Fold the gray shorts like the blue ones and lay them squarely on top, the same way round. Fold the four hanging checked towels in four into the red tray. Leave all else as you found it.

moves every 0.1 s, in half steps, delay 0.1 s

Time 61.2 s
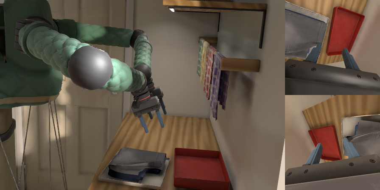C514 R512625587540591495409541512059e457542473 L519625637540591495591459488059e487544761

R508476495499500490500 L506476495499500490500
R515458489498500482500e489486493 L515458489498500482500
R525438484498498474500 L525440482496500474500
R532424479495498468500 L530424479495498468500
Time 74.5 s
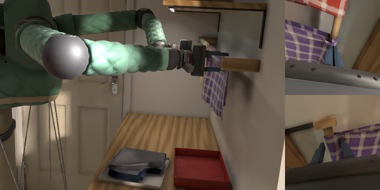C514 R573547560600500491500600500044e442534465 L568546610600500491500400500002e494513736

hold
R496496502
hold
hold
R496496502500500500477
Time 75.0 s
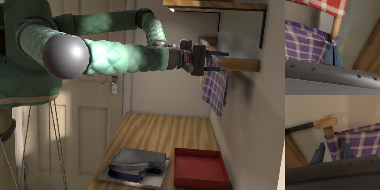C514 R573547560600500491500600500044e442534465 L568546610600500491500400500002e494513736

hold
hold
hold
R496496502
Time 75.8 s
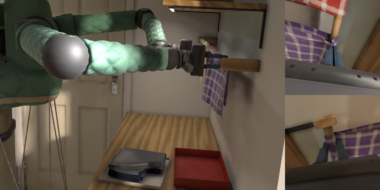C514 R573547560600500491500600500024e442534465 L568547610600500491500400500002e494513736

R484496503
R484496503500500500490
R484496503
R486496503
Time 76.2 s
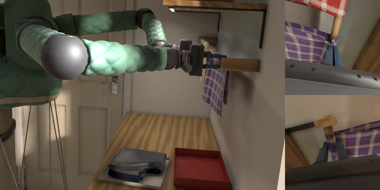C514 R572547560600500491500600500024e441534465 L568546610600500491500400500002e494513736

R484496503
R482496506
R480496506
R478496506
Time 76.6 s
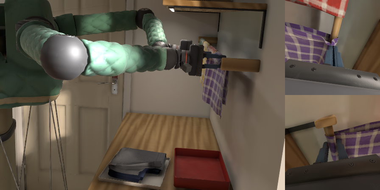C514 R571547560600500491500600500024e440534464 L568547610600500491500400500002e494513736

R478496504500500500500
R480496504
R492496503500500500492
R498498504500500500493
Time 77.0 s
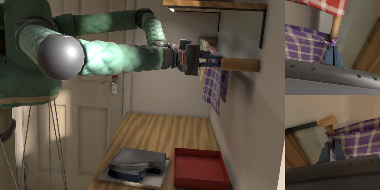C514 R568547560600500491500600500014e439534464 L567546610600500491500400500002e494513736

R496498502500500500493
R494496503
R490496503
R486494503
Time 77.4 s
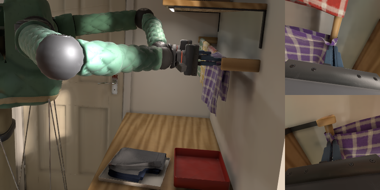C514 R567547560600501491499600500004e439534464 L568547610600500491500400500002e494513736

R484494503500500498495
R484496503
R486496503
R488496503
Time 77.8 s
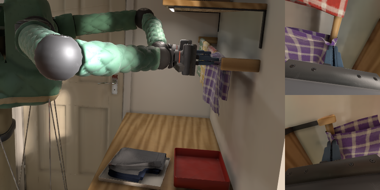C514 R565547561600500491500600500002e438535463 L568546610600500491500400500002e494513736

hold
hold
hold
hold
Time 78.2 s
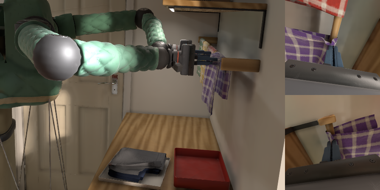C514 R564547561600500491500600500002e437535463 L568546610600500491500400500002e494513736

hold
hold
hold
hold
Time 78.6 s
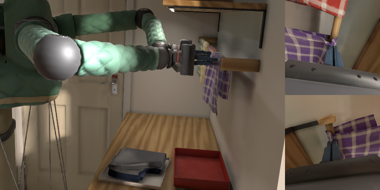C514 R564547561600500491500600500002e437535463 L568546610600500491500400500002e494513736

hold
hold
hold
hold
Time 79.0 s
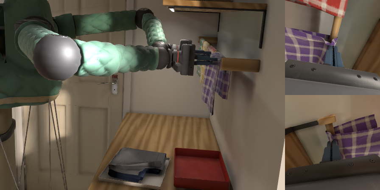C514 R564547561600500491500600500002e437535463 L568546610600500491500400500002e494513736

hold
hold
hold
hold
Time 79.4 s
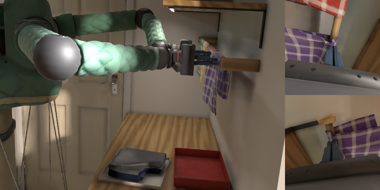C514 R564547561600500491500600500002e437535463 L568546610600500491500400500002e494513736

hold
hold
hold
hold
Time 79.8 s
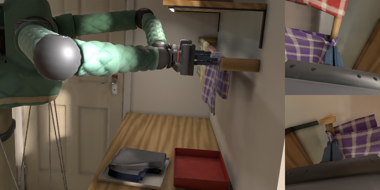C514 R564547561600500491500600500002e437535463 L568546610600500491500400500002e494513736

hold
R490498503501500506500 L488498503500500504500
R482500504501500512500 L480500504501500510500
R472502504502500518500 L470502505502500518500
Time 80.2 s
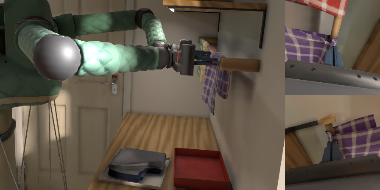C514 R564547561600501491499600500002e437535463 L568547610600501491501400500002e494513736

R466506505502500524500 L462506505502500524500
R464510505502500528500 L456510506502500528500e498494504
R460514505503500530500 L456514506503500530500
R458518506503500530500 L456516506503500530500
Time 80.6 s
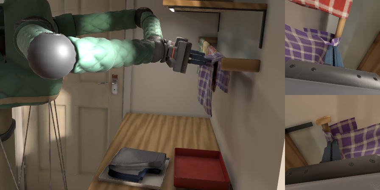C514 R557549561598518491482598502002e434533462 L561549611598517491517402498002e493511739

R459522508501500532500 L456522506503500532500
R457530508501500532500 L454528506503500532500
R456536506503500532500 L455534508503500530500
R454542506503500530500 L455540508503500530500e504518496
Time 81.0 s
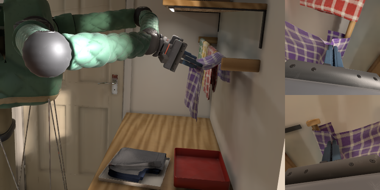C514 R549555562592539491461592503002e432532461 L552554612592539491539408496002e492511741

R455544508503500530500 L455544508503500530500e504518496
R459546508503500530500 L459544508503500530500e504522498
R460546507502500528500 L462544507502500528500e505530494
R465546509502500526500 L464544507502498526500e506530495
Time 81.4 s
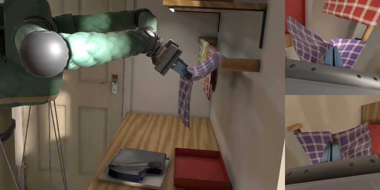C514 R540565563581558492442581505002e430533460 L543563613581558492558419494002e492514742

R467546509502500522500 L466544507502500522500e505532494
R466548507502500522500 L466546507502500522500e505534494
R466546507502500522500 L468546507502500522500e505534494
R468548507502500522500 L470548507502500522500e504530498
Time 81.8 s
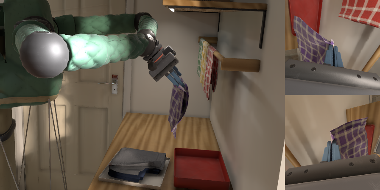C514 R534575565570571493429570506002e431533460 L536573614570571493571430493002e493519743

R470548507502500522500e514502505 L472548506502500522500
R473550508502500520500e517498507 L475550508502500520500e503518490
R477548508502500518500 L479548508502500518500e504538496
R477550508502500518500 L479550508502500518500
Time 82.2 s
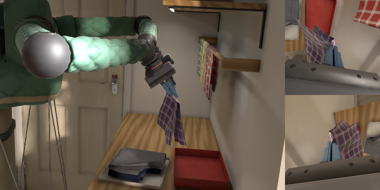C514 R528586566558581495419558507002e432533461 L531584615558581495581442492002e493523743

R481548510502500518500 L481546510499500516500
R483546512501500516500 L483544510501500516500
R483544510501500514500 L485544509501500514500
R487532507501500512500 L489532507501500512500
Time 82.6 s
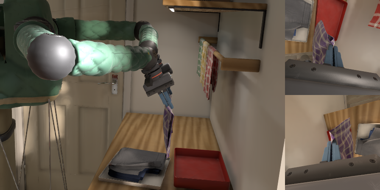C514 R524597567548588496413548508002e435535462 L528595617548588495587452492002e493531744

R490522505501500508500 L491522507501500508500
R492510505500500504500 L494510505
hold
hold
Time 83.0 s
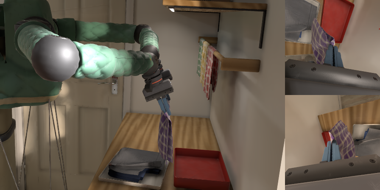C514 R523603568542591496410542508002e436535463 L526601617542591496590458491002e493535745

hold
hold
hold
R498496502 L498498502
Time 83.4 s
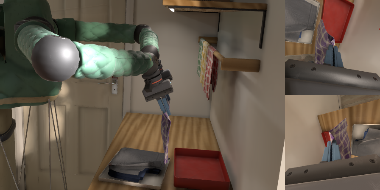C514 R523603568542591496410542508002e437535463 L526601617542591496590458491002e493535745

hold
hold
hold
hold
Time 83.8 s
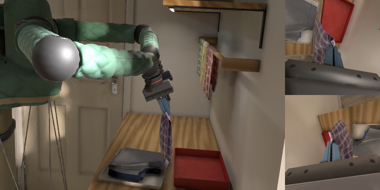C514 R523603568542591496410542508002e437535463 L527601617542591496590458491002e493535745

hold
hold
hold
hold
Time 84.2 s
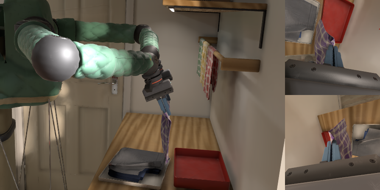C514 R523603568542591496410542508002e437535463 L527601617542591496590458491002e493535745

hold
hold
hold
hold
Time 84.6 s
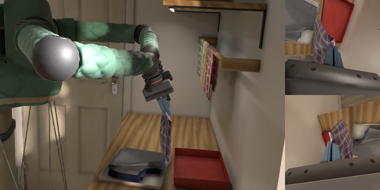C514 R523603568542591496410542508002e437535463 L527601617542591496590458491002e493535745

hold
hold
hold
hold
